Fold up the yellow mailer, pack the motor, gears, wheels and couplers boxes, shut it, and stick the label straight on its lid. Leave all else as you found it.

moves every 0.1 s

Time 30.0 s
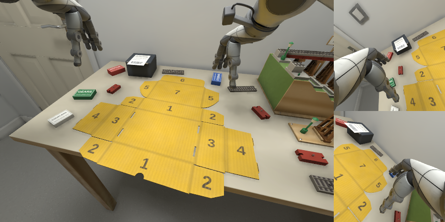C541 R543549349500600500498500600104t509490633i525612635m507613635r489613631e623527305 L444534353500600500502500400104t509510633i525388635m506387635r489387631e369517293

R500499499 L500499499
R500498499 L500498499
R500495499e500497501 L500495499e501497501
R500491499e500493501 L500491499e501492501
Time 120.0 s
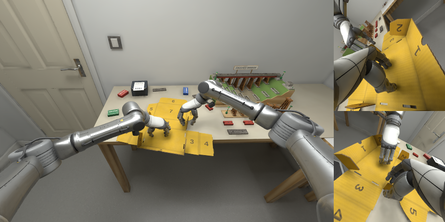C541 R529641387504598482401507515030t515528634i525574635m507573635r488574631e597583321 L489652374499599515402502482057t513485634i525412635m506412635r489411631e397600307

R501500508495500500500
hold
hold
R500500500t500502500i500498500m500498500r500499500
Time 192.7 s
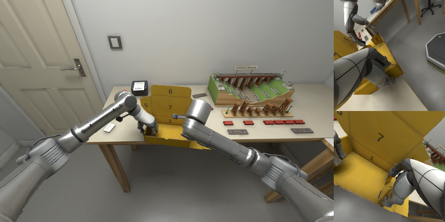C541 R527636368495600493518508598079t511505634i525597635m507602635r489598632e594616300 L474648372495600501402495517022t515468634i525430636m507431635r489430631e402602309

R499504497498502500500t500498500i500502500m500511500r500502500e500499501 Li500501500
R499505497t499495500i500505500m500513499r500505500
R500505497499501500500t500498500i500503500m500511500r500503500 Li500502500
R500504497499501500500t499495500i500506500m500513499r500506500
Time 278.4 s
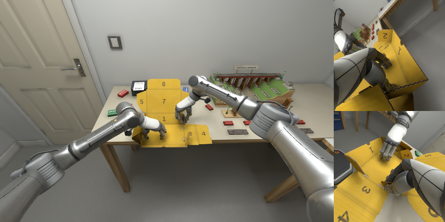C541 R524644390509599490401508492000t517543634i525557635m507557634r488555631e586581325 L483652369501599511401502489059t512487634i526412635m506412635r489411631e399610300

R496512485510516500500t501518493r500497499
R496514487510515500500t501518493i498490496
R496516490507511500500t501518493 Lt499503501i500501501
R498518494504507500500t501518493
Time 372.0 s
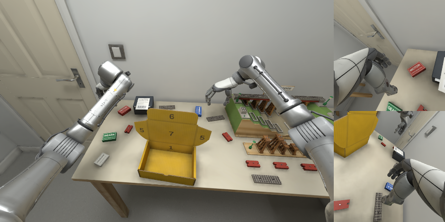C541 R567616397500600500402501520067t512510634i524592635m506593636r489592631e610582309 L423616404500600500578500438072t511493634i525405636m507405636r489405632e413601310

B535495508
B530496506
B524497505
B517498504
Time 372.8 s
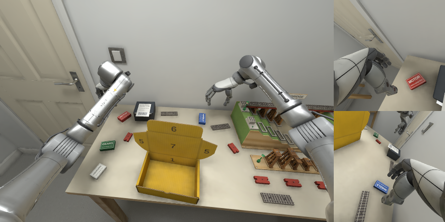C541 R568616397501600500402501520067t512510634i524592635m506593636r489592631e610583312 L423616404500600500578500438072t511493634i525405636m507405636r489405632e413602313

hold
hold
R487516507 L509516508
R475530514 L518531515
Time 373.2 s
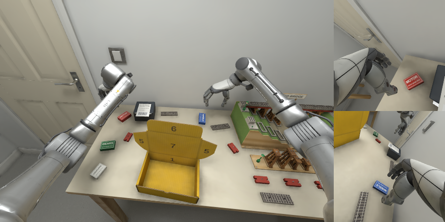C541 R564621400500600500402500520067t512510634i524592635m506593636r489592631e608583313 L426620407500600500578500438072t511493634i525405636m507405636r489405632e414602314

R470537518 L522537518
R472534516 L520534517
R483520508501500500500 L513520509
R494505501 L505505501
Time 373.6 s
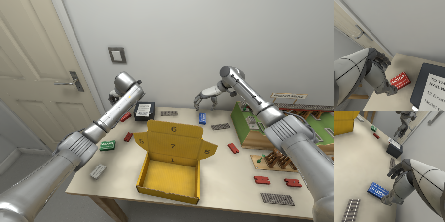C541 R555632405500600499402500520067t512510634i524592635m506593636r489592631e596587317 L433632412500600499578499438072t511493634i525405636m507405636r489405632e423603314

R499498497
hold
hold
L499500500
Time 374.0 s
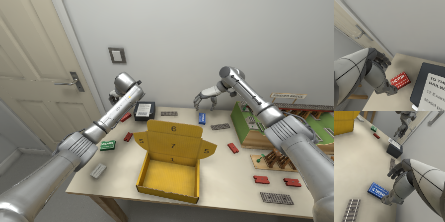C541 R555632406500600500402500520067t512510634i524592635m506593636r489592631e596587318 L433632413500600500578500438072t511493634i525405636m507405636r489405632e423603315

R499509499 L499509499
R499525499 L499525499
R500534499500501500500 L500535499
R500534499 L500535499
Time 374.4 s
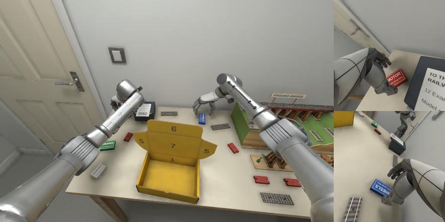C541 R555644406500600500402500521067t512510634i524592635m506593636r489592631e594590318 L433644413500600500578500438072t511493634i525405636m507405636r489405632e425606313

R499529498 L500529498e504504498
R499521497 L499521498
R499512498 L499512498
R499504498 L500505498
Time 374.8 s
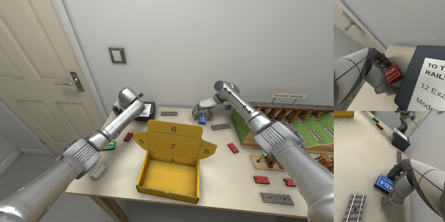C541 R555652406500600500402500521067t512510634i524592635m506593636r489592631e591594317 L433652413500600500578500437072t511493634i525405636m507405636r489405632e425608311

hold
L499499498500499500500
Rt501503499i500496500m500496499r500496500 Lt501497500i500502500m500504500r500503500
Rt501507500i500492501m500493500r500493500 Lt501493500i500506500m500507500r500506500
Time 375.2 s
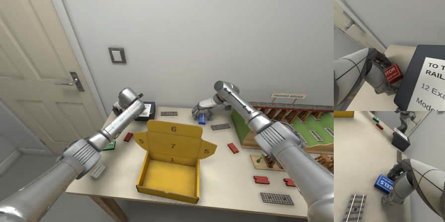C541 R555652406500600500402500521063t512511634i524591635m506591635r489590631e590594317 L433653413500600500579500438069t512492634i525406636m507407636r489406632e425608311

Rt502509500i500490500m500490500r500490500 Lt502490500i500509500m500510500r500510500
Rt502511500i500489500m500489500r500489500 Lt502489500i500511500m500511500r500511500
Rt502510500i500489500m500489500r500489500 Lt502490500i500511500m500511500r500511500
Rt502509500i500495500m500494500r500495500 Lt502491500i500507500m500506500r500505500
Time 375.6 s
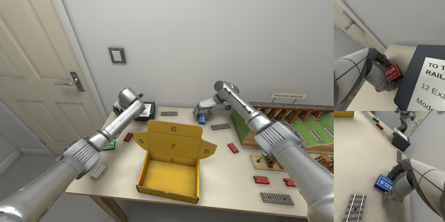C541 R555652406500600500402500521041t514522634i524579635m506579635r489579631e591594317 L433653413500600500579500438047t513481634i525417636m507419636r489417632e425608311

Rt500502500i500495500m500495500r500496500 Lt500498500i500505500m500505500r500505500
Ri500498499m500499499r500495500 Lm500502499r500505500
Rt500506499i500495499m500498499 L500499499t500495499i499505499m500504499r500506500
Rt501513497i500493498m500497498r500499500 Lt501488498i499506499
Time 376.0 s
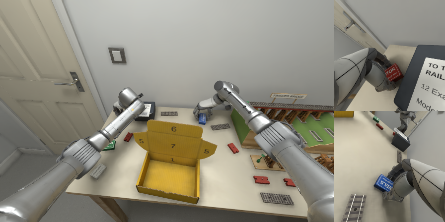C541 R555652406500600500402500521038t514522634i525576635m506576635r489575631e591594317 L433652413500600500579500438043t513480634i525422636m507422635r489423632e426608311

Rt501515497m500497499r500499500 Lt501485497i499506498m500503499r500502499
R500499498t501515497i499492499m500495499 Lt501484497i500508498m500505499r500503499
Rt501514497 Lt501485498
Rt501514497r500497499 Lt501486498m500506499r500503499
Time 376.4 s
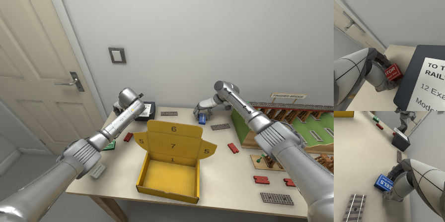C541 R555652406500600500402500521035t514524634i525575636m506575635r489575632e591594317 L433653413500600500579500438040t514479634i525423635m507423635r489423632e426608311

Rt501514497 Lt501485498
Rt501514497 Lt501485497
Rt501514497 Lt501485497i499507499m499505499r500502500
R500498497t501514497r500498500 L500497498t501485497
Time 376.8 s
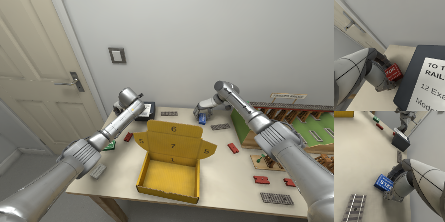C541 R555652406500600500402500521035t514524634i524575636m506575635r489575631e591594317 L433652413500600500579500438040t514479634i525423635m507423636r489423632e426608311

Rt501514497 Lt501485497
Rt501514497m500496499 Lt501485497
Rt501514497 Lt501485497r500503499
Rt501514497r500497499 Lt500485497
R499494498t501514497 L499494498t500485497
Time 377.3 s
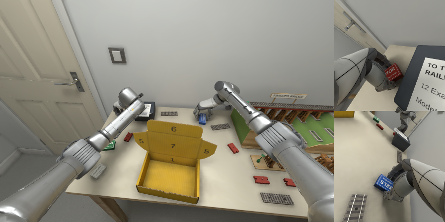C541 R555652405500600500402500521035t514524634i524575636m506575635r489575632e591594317 L433652413500600500579500438040t514479634i525422635m506423636r489423632e426608311

R499470498t501514497 L500473498t500486497
R500447495500501501500t501514497r500498499 L500452497500502500500t500486497r500502499
R505448476501504503500t501514497 L499455486501512500500t500485497
R509461455502506505500t501514497e550512464 L499470474503523500500t500485497
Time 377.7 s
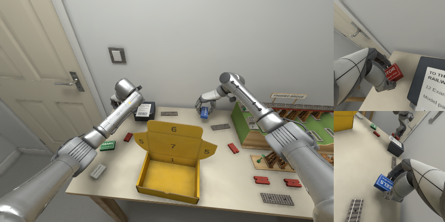C541 R556635401499600501403498524035t514524634i524575636m506575635r489575631e601593312 L433637410500600501574500432040t514479634i525423635m506423636r489423631e420607310

R512469444502508506500t501514497r500499500 L497480467504529499500t500485497r500501500e455517471
R512469441501508507500t500514497 L497483464504531499500t500485497e453514468
R512470441501508508500t500514497 L497485464503532499500t500485497e455509468
R512471441501508508500t500514497r500498499 L497485465503533499500t500485497
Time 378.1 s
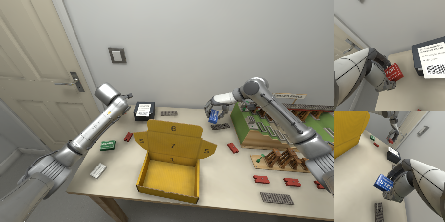C541 R561622377490599506407488535035t514524634i524575636m506575635r489576631e623598291 L432630396502600507536505407040t514479634i525423635m506423636r489422631e400614297

R512471441501509507500t500514497 L497484465504533499500t500485497
R511471443501508507500t500514497 L497484464504533499500t500485497
R507481463500505505500t500514497r500499500 L497484464504533499500t499485497
R502494486t500514497 L497484464503533499500t499485497m500505498
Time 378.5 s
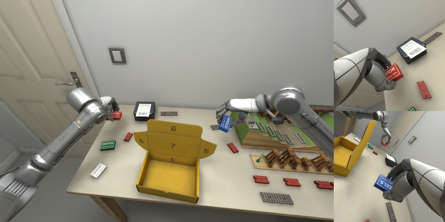C541 R564611357482598510413480544035t514524634i524575636m506575635r489575631e636598271 L432624384506599511494511401040t514479634i525423635m506423636r489422631e382613283

Rt500514497 L496485466503533499500t499485497
Rt500513497 L496486467503533499500t499485497
Rt500513497 L497484465503533499500t499485498
Rt500513497 L497483463504533498500t499485497
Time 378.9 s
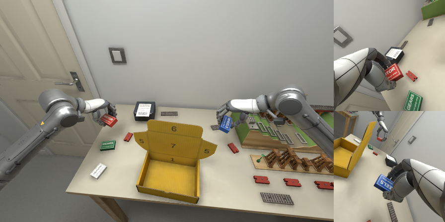C541 R565611356481598509413479545035t514524634i524575636m506575635r489576631e636598270 L431617367512599512442516420040t514479634i525423635m506423635r489422631e366603271

Rt500514497 L497483464504533498500t499485497
Rt500514497 L497484467503532499500t499485497
Rt500514497 L499489479502521499500t499485497
Rt500513497 L500495492t499485497
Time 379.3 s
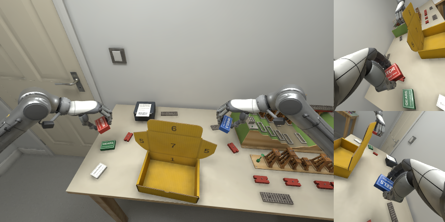C541 R565611356481598509413479545035t514524634i524575636m506575635r489576631e636598271 L430611355517598511416521450040t514479634i525422635m506423635r489422631e358593266

Rt500513497 Lt499485497
Rt500513497 Lt499485497
Rt500513498 Lt499485497
Rt500513498 Lt498485497 B493502497
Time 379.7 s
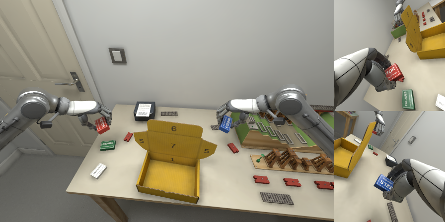C541 R565611356481598509413479545035t514524634i524575636m506575635r489576631e636598271 L430610354518598511414521453040t514479634i525422635m506423635r489422631e358593266

Rt500513498 Lt498485497 B481506490
Rt500514497 Lt498485497 B468511483
Rt500514497 Lt498485497 B457515478
Rt500514497 Lt498485497 B449518474
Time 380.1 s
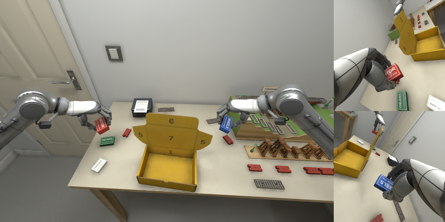C541 R565611355481598509413479545035t514524634i524575636m506575635r489576631e636598269 L430610353518598510414521453040t514479634i525422635m506423635r489422631e357593264

R499498498t500514497 Lt498485497 B446519471
Rt500514497 L499501501t498485497 B446519471
Rt500514497 Lt498485497 B450517474
Rt500514497 Lt498485497 B458515478
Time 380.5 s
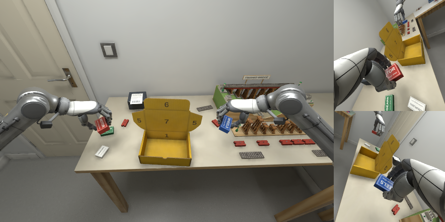C541 R565611356481598509413479545035t514524634i524575636m506575635r489576631e636598272 L430610354518598510415521453040t514479634i525422635m506423635r489422631e358593267

Rt500514497 Lt498485497 B470511484
Rt500514497 Lt498485497 B483506491
Rt500514497 Lt498485497
Rt500514497 Lt498485497
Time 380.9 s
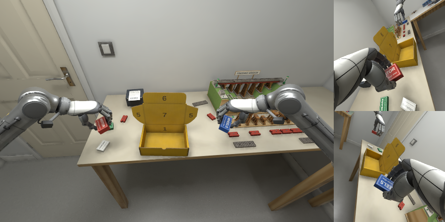C541 R565610357482598510413479545035t514524634i524575636m506575635r489576631e637598273 L430611355518598511415521453040t514479634i525422635m506423635r489422631e359593268

Rt500514497 Lt497485497
Rt500514497 Lt497485497
Rt500514497 Lt497485497
Rt500514497 Lt497485497
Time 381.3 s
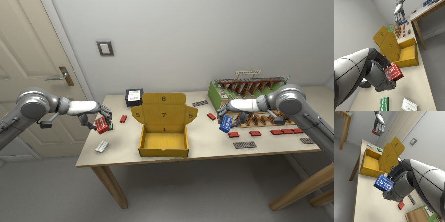C541 R565611356481598509413479545035t514524634i524575636m506575635r489576631e636598270 L430610354518598510415521453040t514479634i525422635m506423635r489422631e358593265

Rt500514497 Lt497485497
Rt500514497 Lt497485497
Rt500514497 Lt497485497
Rt500514497 Lt497485497
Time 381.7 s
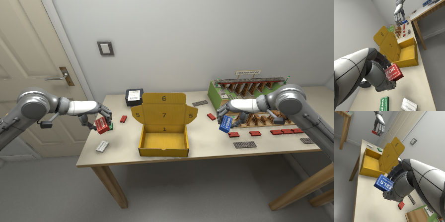C541 R565611356481598509413479545035t514524634i524575636m506575635r489576631e636598271 L430611354518598510415521452040t514479634i525422635m506423635r489422631e358593266

Rt500514497 L509501498500503501500t497485497
Rt500514497 L528507500499508503500t497485497
Rt500514497 L544512502499512505500t497485497i500507499
Rt500514497 L549513502499513505500t497485497
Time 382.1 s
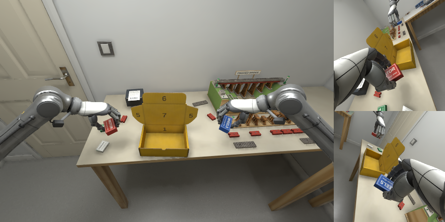C541 R565611356482598509413479545035t514524634i524575636m506575635r489576631e637598271 L441614354515599507409517462040t514479634i525422635m506423635r489422631e363595275

Rt500514497 L549512502499513505500t497485497
Rt500513497 L548512500499513505500t496485497
Rt499513497 L548512500499513505500t496485497
Rt499513497 L547513501499514505500t496485497
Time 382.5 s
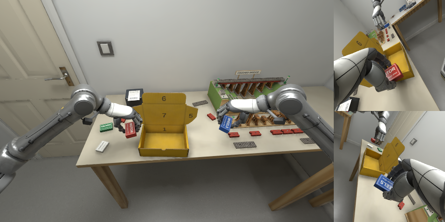C541 R565611356482598509413479545035t514524634i524575636m506575635r489576631e636598271 L462620355508600503402508481040t514479634i525422636m506423635r489422631e376598290

Rt499514497 L547513502499514505500t496485497
Rt499514497 L548513501499513504500t496485497
Rt499514497 L540518501500511503500t496485497
Rt499513497 L523530502500506502500t496485497
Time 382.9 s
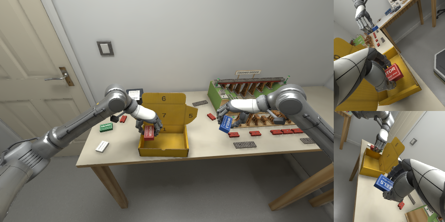C541 R565611356482598509413479545035t514524634i524575636m506575635r489576631e636598270 L481628356501600500400501500040t514479634i525422636m506423635r489422631e391599304

Rt499513497 L508540504500502501500t496485497
Rt499513497 L501544504t496485497
Rt499513497 L498541503t496485497m500505499
Rt499513497 L498530501t496485497
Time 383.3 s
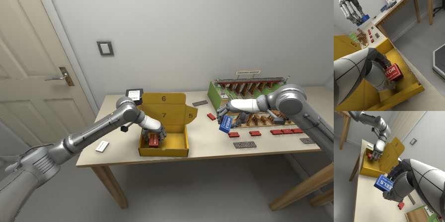C541 R565611356482598509413479545035t514524634i524575636m506575635r489576631e636598270 L484644357500600499400500503040t514479634i525422636m506422635r489422631e396606302

Rt499513497 L499519500t498492498i500504499m500503499r500501500
Rt499513497 L499507499t500499500i500501500m500501500r500501500
Rt499513497 Lt500501500i500499500m500499500r500499500
Rt499513497
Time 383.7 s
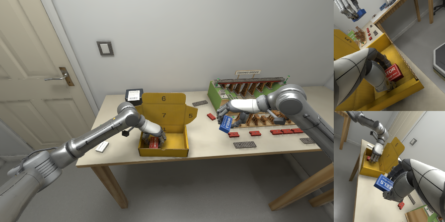C541 R565611356481598509413479545035t514524634i524575636m506575635r489576631e636598270 L484651358500600500400500502042t513481634i525422636m507422636r489422632e397608300

Rt499513497 L499499499t500500499i500498500m500499500r500498500
Rt499513498 Lt500501500m500499500r500498500
Rt499513498 Lt499504500i500496500m500496500r500495500
Rt499513498 Lt499507500i500492500m500492500r500491500
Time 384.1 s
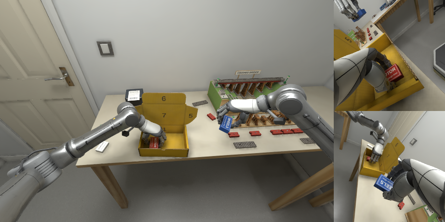C541 R565611356481598509413479545035t514524634i524575636m506575635r489576631e636598270 L484651358500600500400500502046t513482634i525420636m507420636r489419632e397608300

Rt499514497i500493498 Lt499505500
Rt499514497 Lt500502500
Rt499514497
Rt499514497
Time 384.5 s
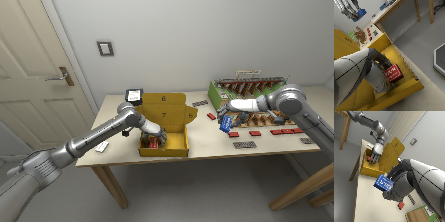C541 R565611356481598509413479545035t514524634i525575635m506575635r489576631e636598270 L484651358500600500400500502058t513486634i525412636m507413636r489412632e397608300

Rt499514497r500498499
Rt499514497
Rt499514497
Rt499514497r500499500
Rt499514497
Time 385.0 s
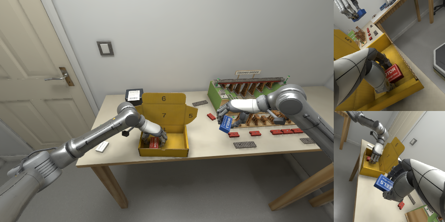C541 R565611356481598509413479545035t514524634i525575635m506575635r489575631e636598270 L484651358500600500400500502057t513486634i525412636m507413636r489412632e397608300

Rt499514497 L499494499
Rt499514497 L499485499
Rt499514497 L500475498e500493505
Rt499514497 L500467496e499490507
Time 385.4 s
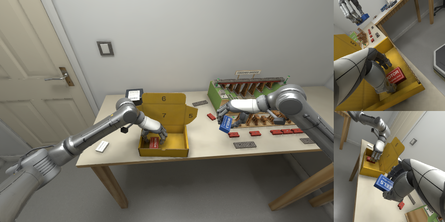C541 R565611356481598509413479545035t514524634i525575635m506575635r489576631e636598270 L484644358500600500400500502057t513486634i525412636m507413636r489412632e396607301

Rt499514497 L499460495
Rt499514497 L498456493
Rt499514497 L490462493500494500500t500502500i500498500m500497500r500498500
Rt499514497 L472480496500480500500t499505500i500494500m500494500r500494500
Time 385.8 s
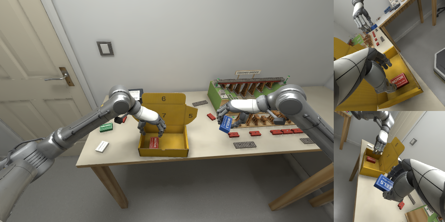C541 R565611356481598509413479545035t514524634i525575635m506575635r489576631e636598270 L480627356500600501400500494059t512487634i525411636m507411636r489411632e392600304

Rt499514497 L457495498500468499500t499508500i500492500m500491500r500492500
Rt499514497 L452500498500465499500
Rt499514497 L453501498499465500500e475512465
Rt499514497 L454501499499465500500e480512466
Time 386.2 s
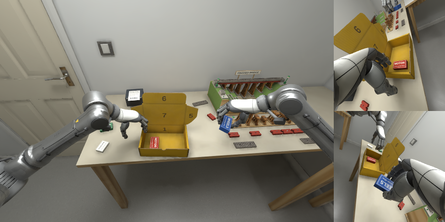C541 R565611356481598509413479545035t514524634i525575635m506575635r489576631e636598271 L461626356501600500417500445074t511494634i525404636m507404636r489404632e379604289

R488503499500497498500t499514497 L454501504500464501500e485510470
R461510499499491496500t499514497 L453502513500464501500e492509478
R441515499499487494500t499514497 L452505524500465501500
R434517500499486493500t499514497 L451507536500465501500
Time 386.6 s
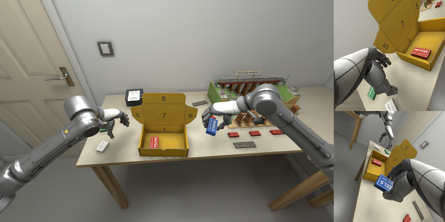C541 R547616356487599506406486532035t514524634i525575635m506575635r489576631e629600281 L440628364501600500457500410074t511494634i525404636m507403636r489404632e374608279

R434517499498486493500t499514497 L451507543500464501500
R435516498498485494500t499514497 L453507544501464501500
R435516497499485494500t499514497e451509540 L453506544501465501500
R435516497499486494500t499514497e447507538 L453506544500465501500
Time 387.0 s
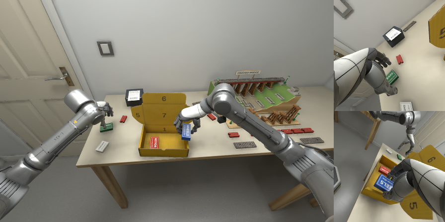C541 R518624355497600500401497510035t514524634i525575635m506575635r489576631e610603300 L419631383502600499510499401074t511494634i525404636m507403636r489403632e380610283

R448513497500488495500t499514497e456503529 L462505535501471502500
R475506498t499514497 L481503517501485502500
Rt499514497
R503497497t499514497
